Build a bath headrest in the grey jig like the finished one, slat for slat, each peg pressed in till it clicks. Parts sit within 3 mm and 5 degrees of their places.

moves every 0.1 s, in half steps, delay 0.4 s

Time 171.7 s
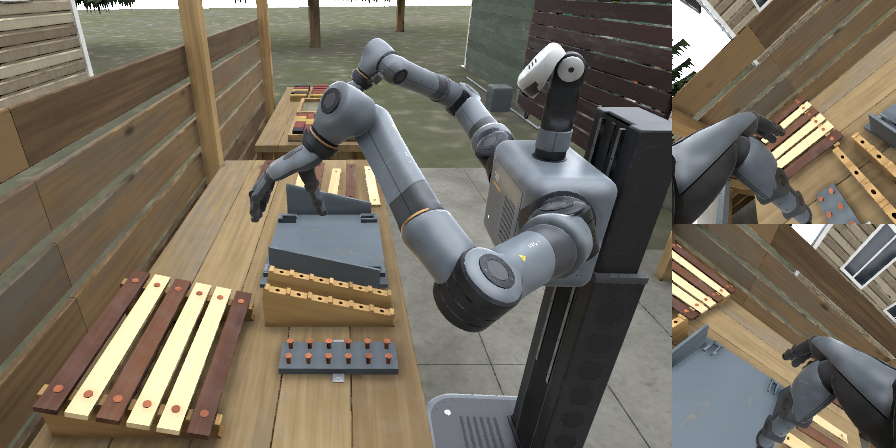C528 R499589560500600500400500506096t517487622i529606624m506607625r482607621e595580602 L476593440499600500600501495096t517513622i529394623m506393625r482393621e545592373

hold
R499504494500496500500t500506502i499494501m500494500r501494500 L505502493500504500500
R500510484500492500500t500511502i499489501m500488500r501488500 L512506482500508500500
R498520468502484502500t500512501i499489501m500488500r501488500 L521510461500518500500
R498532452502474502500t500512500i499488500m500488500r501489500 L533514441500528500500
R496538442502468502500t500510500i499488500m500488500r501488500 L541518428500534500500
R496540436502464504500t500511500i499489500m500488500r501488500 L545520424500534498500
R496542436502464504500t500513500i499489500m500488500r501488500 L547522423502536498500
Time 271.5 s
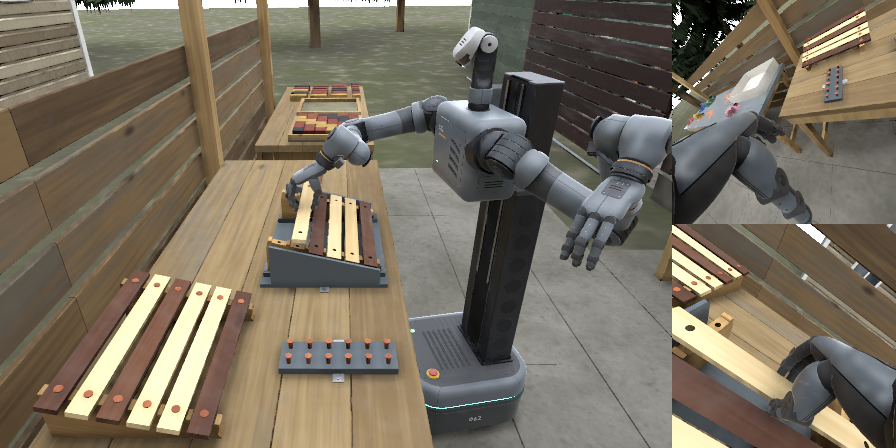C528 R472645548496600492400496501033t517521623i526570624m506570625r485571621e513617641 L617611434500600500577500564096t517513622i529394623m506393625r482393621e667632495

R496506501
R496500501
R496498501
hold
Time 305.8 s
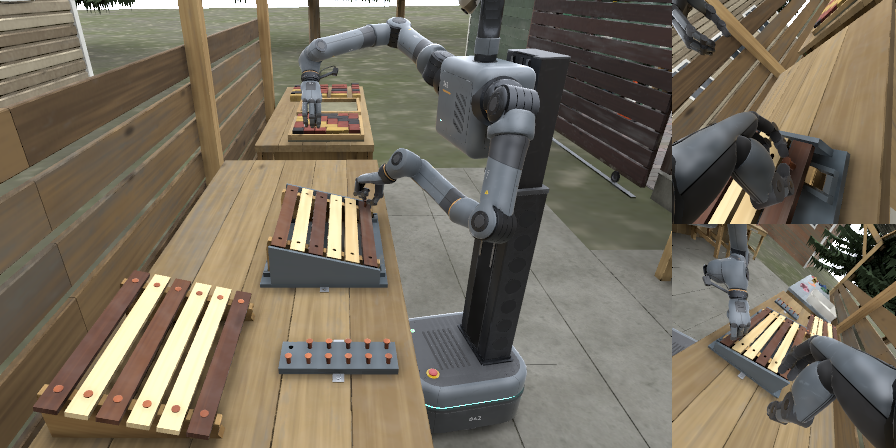C528 R478604638499600500502500400043t517517624i526577625m506576625r485577621e553538697 L519661589476597501574519436001t517468607i525444609m506456568r487459560e594632496

hold
hold
hold
L498506498t501498500i500502499
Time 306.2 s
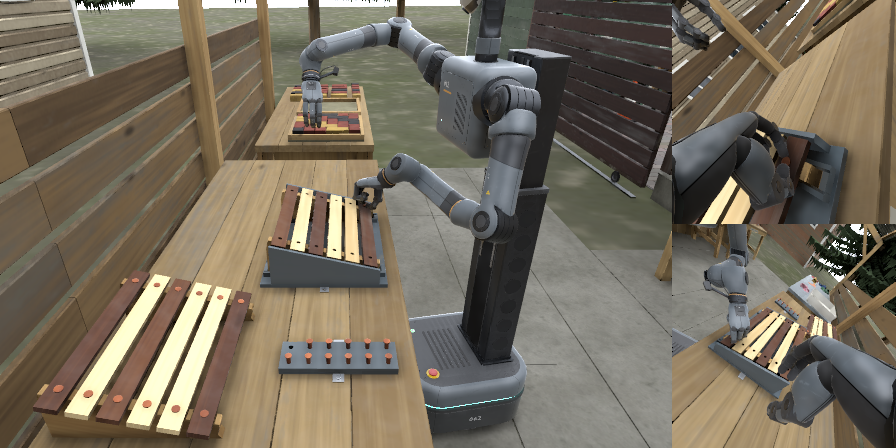C528 R478604638499600500502500400043t517517624i526577625m506576625r485577621e553538697 L518665589475597501574520436001t516468606i525444608m506456568r487459560e595632497

L500500498t500501500i500501500
Li500499500
Lt500502500i500498500
Lt500503500i500497500
L502498498t500504500i500496500
L504490498t500505501i501491501m500500503r500501502
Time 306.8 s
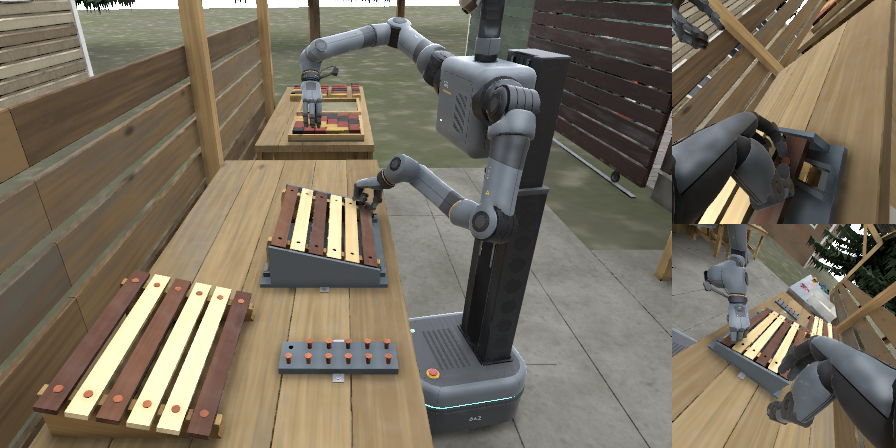C528 R478604638499600500502500400043t517517624i526577625m506576625r485577621e553538697 L518665589476597501574519436002t516468607i525444608m506456568r487459560e595632497

L507482495498500500500t501502501i501491501m500500505r500501504
L511486489493498493500t501500501i501491501m500500505r500501505
L512500484490498487500i500498500r500500504
L507504489493498491500i500502500m500500502
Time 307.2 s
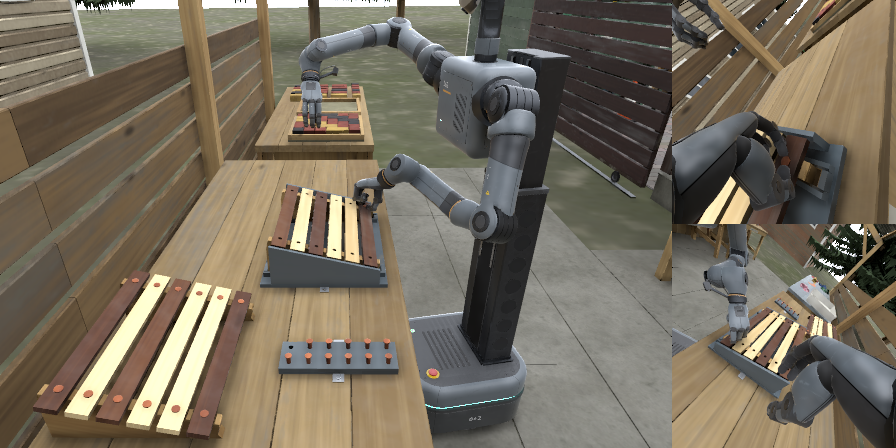C528 R478604638499600500502500400043t517517624i526577625m506576625r485577621e553538697 L519665588476597500574519436007t516472606i525441608m506456568r487459560e595632496

L501506496
L498510500r500500501
L496514501
L496522499
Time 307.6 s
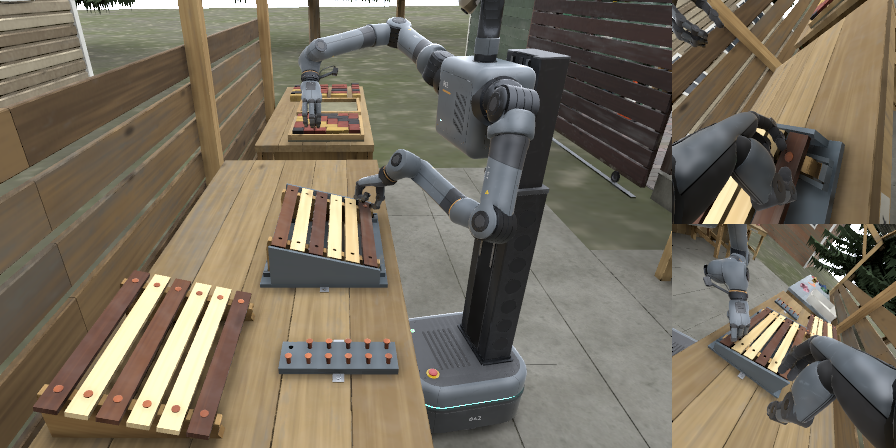C528 R478604638499600500502500400043t517517624i526577625m506576625r485577621e553538697 L521663586481598496576512436012t517473607i526433609m506457573r487460566e594632496

L496530497498500498500
L498528496i500497503
L499526494i500496505
Li500495506
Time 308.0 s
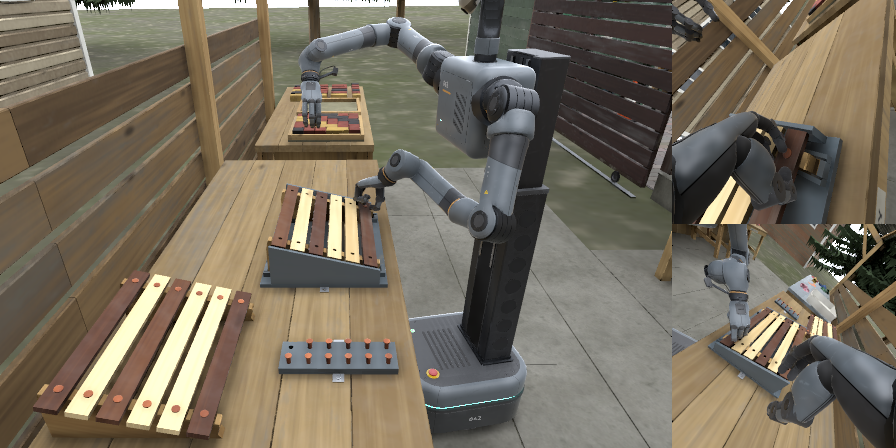C528 R478604638499600500502500400043t517517624i526577625m506576625r485577621e553538697 L520664586481598496576512436010t517473607i525437607m506457574r487460567e594632496

Li500494507
L501522494i500493508
R499500506500494500500 L503510494e495496495
R502500514500488500500 L505492489i501492508
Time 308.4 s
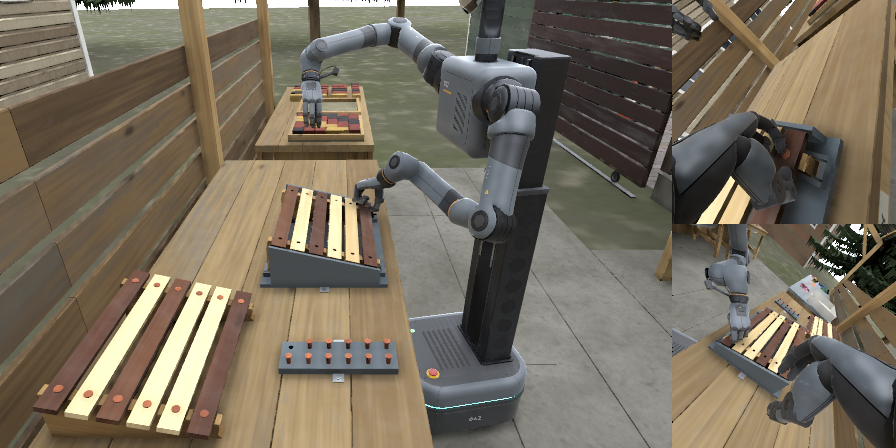C528 R478604638499600500502500400043t517517624i526577625m506576625r485577621e553538697 L520665586481598496576513436009t517473607i525438605m506457574r487460567e594632496

R507502525500478498500 L500466468498496496500i501492507
R512500533500470498500 L491442447498492498500
R517500536500466500500 L487434429500490500500i500502498
R519498538500464500500e496496497 L483440415502486500500i500505496
R517498540502464500500e495494495 L480454408502478498500i500505496
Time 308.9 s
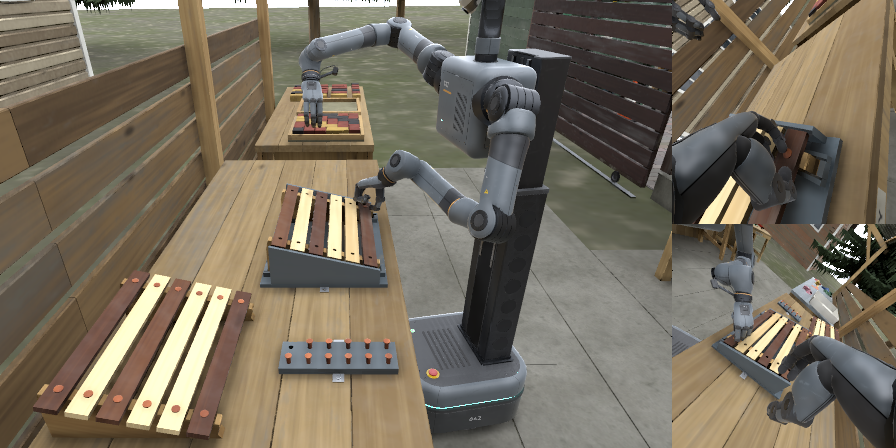C528 R479604640499600500509500400043t517517624i526577625m506576625r485577621e553539697 L521663584482598495576511436011t517473607i526433612m506457574r487460567e593630494

R517498538502464500500 L477470404502472498500
R517500538500464500500 L476486408502468498500i500501499
R517502540500464500500 L477496412502464498500
R518502542502464500500 L478500412502462500500
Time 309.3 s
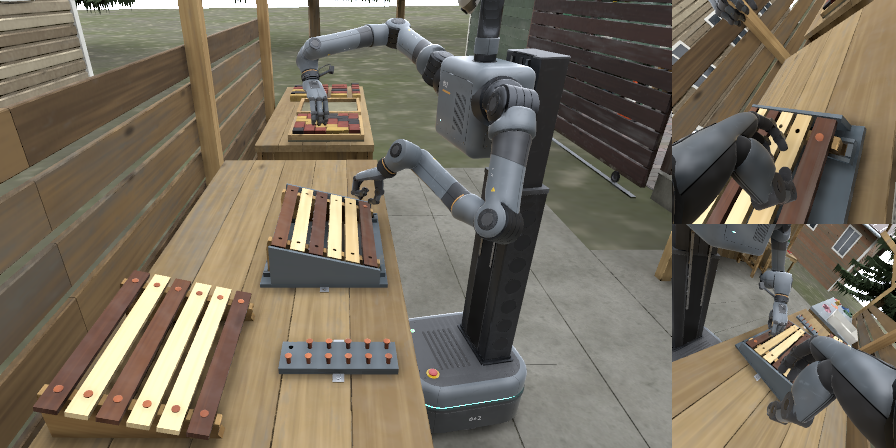C528 R483604648500600499534500406043t517517624i526577625m506576625r485577621e552538697 L517649568483598495582511444011t517473607i526433611m506457574r487460567e596625484

R517500540502464498500 L478500410502464500500e532486486
R517500538500464498500 L478500410504464499500e524486487
R517500538500464500500 L478500412504464499500
R517500538502466500500 L478502412502464498500
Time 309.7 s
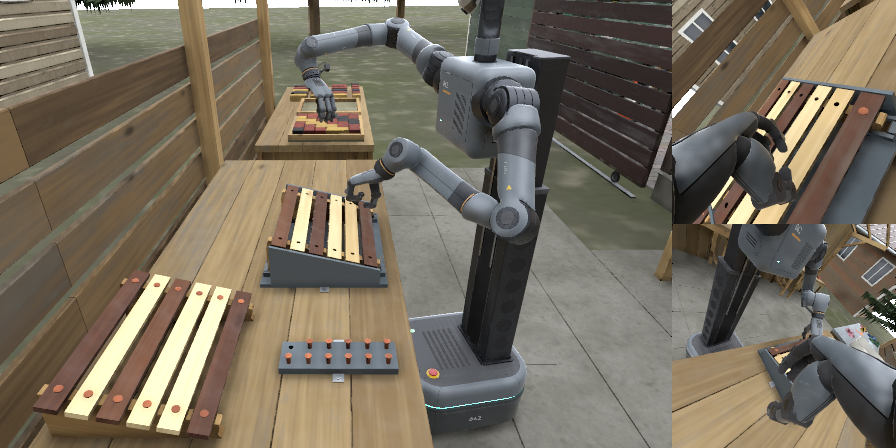C528 R487604657499600500558500419043t517517624i526577625m506576625r485577621e552539697 L512646548486599493594511467010t517473608i526435609m506457574r487460567e604622480

R517500536502468500500 L478500412502464498500
R512500527500476500500 L478500412504464499500
R508500517500484500500 L478500412504464499500
L478500412502464498500
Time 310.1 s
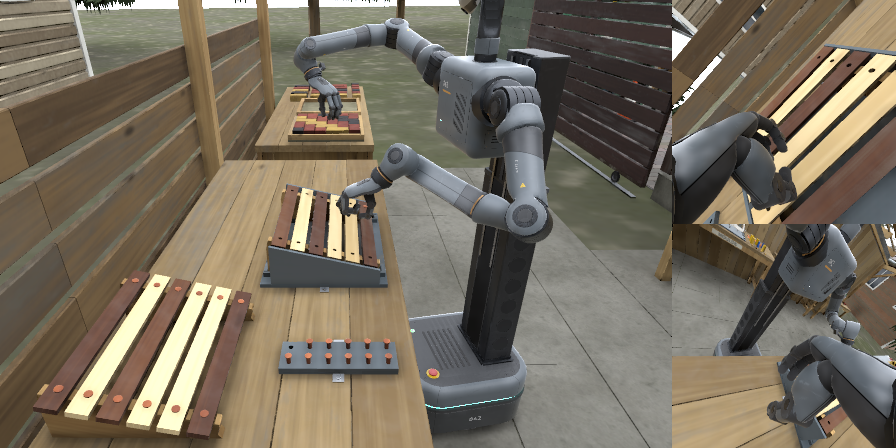C528 R490604666500600500578500438043t517517624i526577625m506576625r485577621e552539697 L508646528489599493599511494010t517473607i526435609m506457574r487460567e609620477

L478500410502464498500
R500500500 L476500410502464500500e488498498
L478500412502464500500e483496496
L478498412504464498500
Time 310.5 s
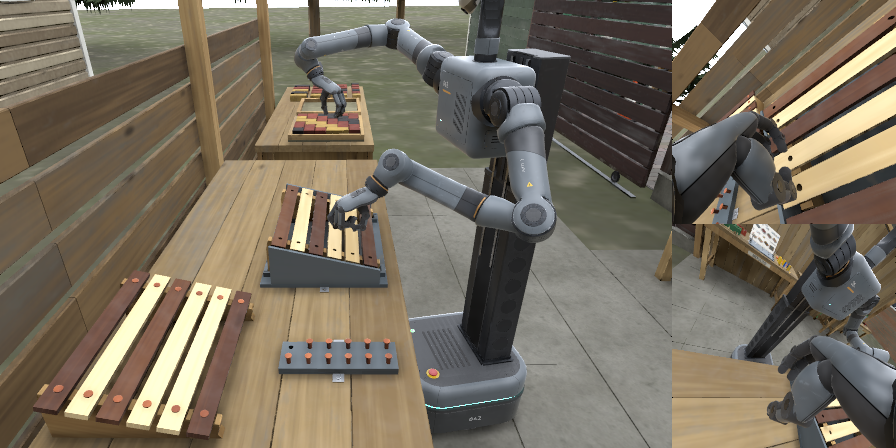C528 R493604671500600500587500451043t517517624i526577625m506576625r485577621e553540697 L503646509492600494597509521010t517473607i526435609m506457574r487460567e610620478

L478498412504464498500
L478500410502464500500
L478500412502464500500
L478500412502464498500
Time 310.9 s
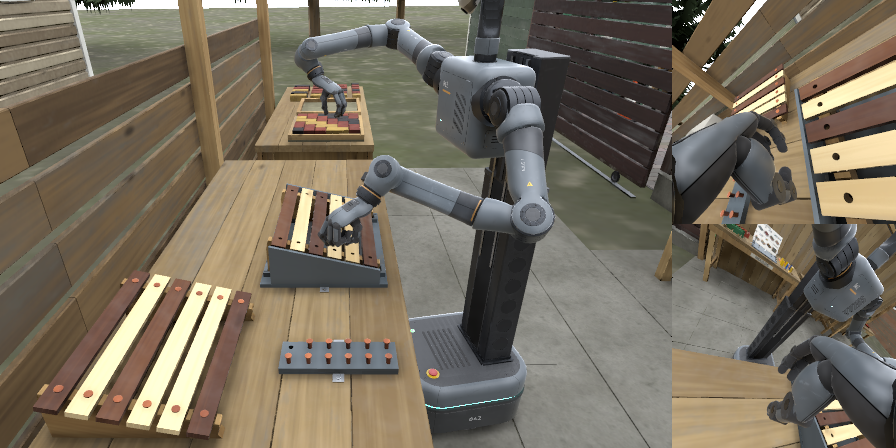C528 R493604671500600500587500451043t517517624i526577625m506576625r485577621e553540697 L498646489495600495588507547010t517473607i526435609m506457574r487460567e606620477

L478500412504464498500
L476506408504466499500e459486495
L476518406502470500500e461484493
L477532404500474500500
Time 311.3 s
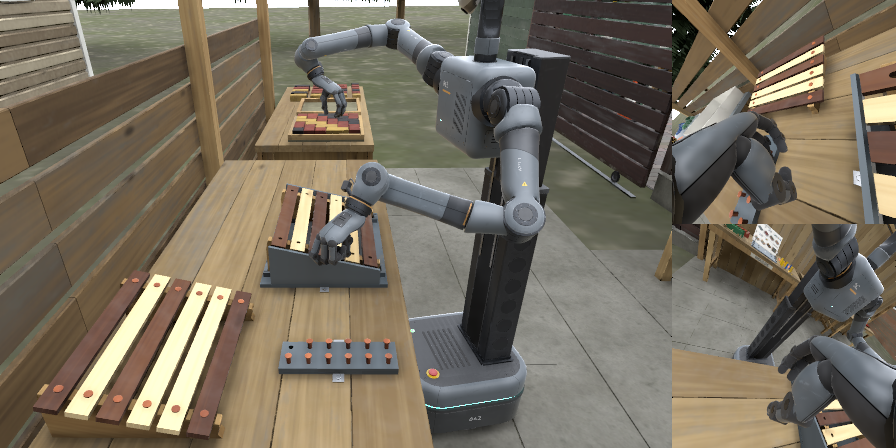C528 R493604671500600500587500451043t517517624i526577625m506576625r485577621e553540697 L493646470498600497572504569010t517473607i526435609m506457574r487460567e599620478

L480548410500482500500
L482562422500488500500
L486568437500492500500
L491558465
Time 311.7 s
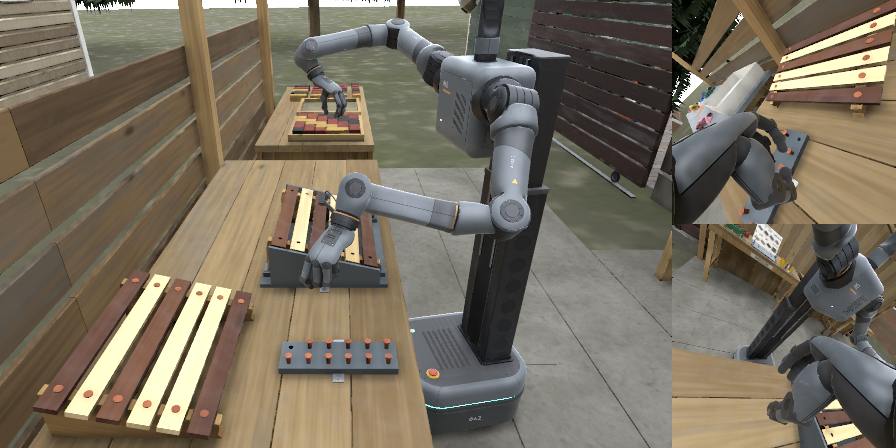C528 R493604671500600500587500451043t517517624i526577625m506576625r485577621e553540697 L488649449500600500553501585010t517473607i526435609m506457574r487460567e590617477

L496542488
L500522500
L500506502
hold
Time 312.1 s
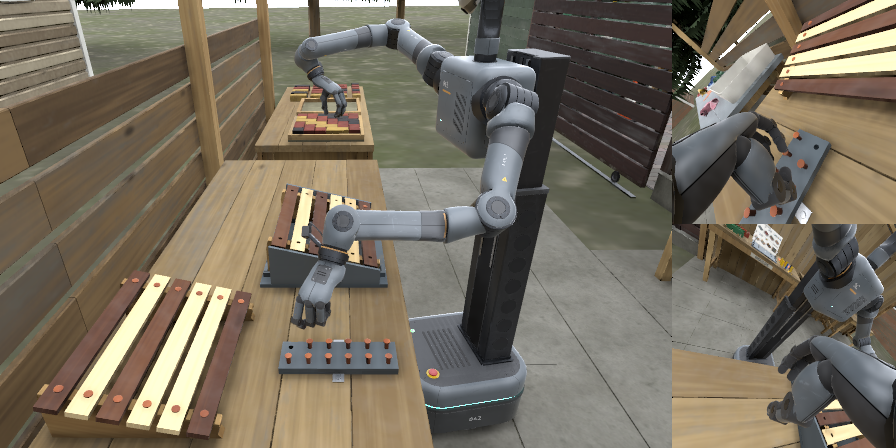C528 R493604671500600500587500451043t517517624i526577625m506576625r485577621e553539697 L484662434500600501545499590010t517473607i526435609m506457574r487460567e584616478

hold
hold
L496512502
L494524503500498500500
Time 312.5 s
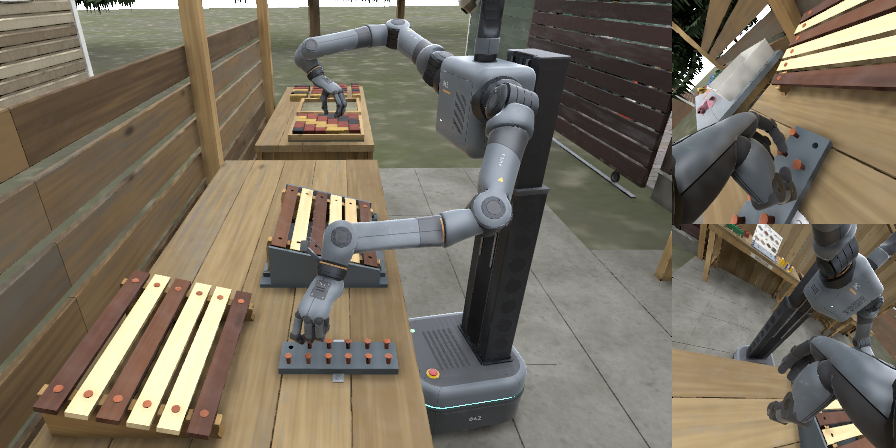C528 R493604671500600500587500451043t517517624i526577625m506576625r485577621e553539697 L484666433500600500545500589010t517473607i526435609m506457574r487460567e584617479

L494528503
L496526502
L500516502
hold
